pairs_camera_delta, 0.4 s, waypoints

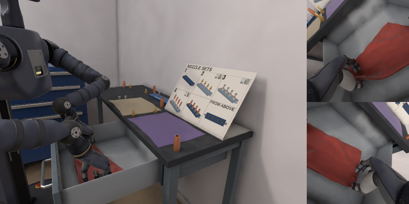R -212 281 622, -21 96 18, 84 8 54, 30, tips 15 24 124, 24 69 125, 6 69 125, -10 40 66, -22 39 60. L -333 216 820, -21 96 19, -84 -8 -54, 30, tips 15 -24 125, 23 -69 125, 6 -70 126, -10 -41 64, -21 -39 59. Base. Camera 1147, 3 -95 -30

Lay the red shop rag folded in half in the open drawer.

R: position x=+0 y=-6 z=-2 thumb thumb_x=+0 thumb_y=+0 thumb_z=+0 index index_x=+0 index_y=+0 index_z=+0 middle middle_x=+0 middle_y=+0 middle_z=+0 ring ring_x=+0 ring_y=+0 ring_z=+0 little little_x=+0 little_y=+0 little_z=+0 | L: position x=+0 y=-7 z=-2 grip=-1 thumb thumb_x=+0 thumb_y=+0 thumb_z=+0 index index_x=+1 index_y=-1 index_z=+0 middle middle_x=+0 middle_y=-1 middle_z=-1 ring ring_x=+0 ring_y=+1 ring_z=+2 little little_x=+1 little_y=+0 little_z=-1 | base forward=+0 left=+0 turn_left=+0.0
